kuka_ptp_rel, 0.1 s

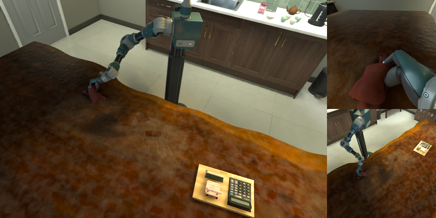R joints -38 45 27 96 0 -64 138, 284 -667 786, 53 -32 -79, -51 -86 1, 0, tips -5 39 120, 24 48 125, 9 60 128, -10 43 56, -22 42 51. Torso joints 713. Base. Camera 1473 -247 1840, -70 8 -71, 4 100 7

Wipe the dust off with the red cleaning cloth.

PTP_REL {A1 0.81, A2 -0.71, A3 -1.87, A4 2.22, A5 -1.42, A6 -0.51, A7 -0.64}
GRIP(0.0)
